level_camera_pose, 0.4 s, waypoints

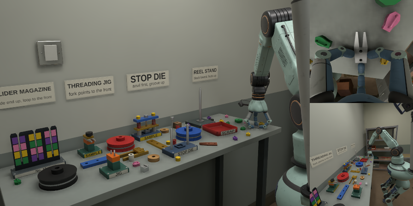R 505 416 1289, -1 100 0, 95 1 31, 31, tips 0 -26 132, 20 12 131, -18 11 130. Base. Camera 414, -1 20 98, 100 4 0
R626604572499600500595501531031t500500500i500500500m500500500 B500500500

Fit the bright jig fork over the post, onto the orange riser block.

R626603572499600500595501531016t500505499i495495499m503498500
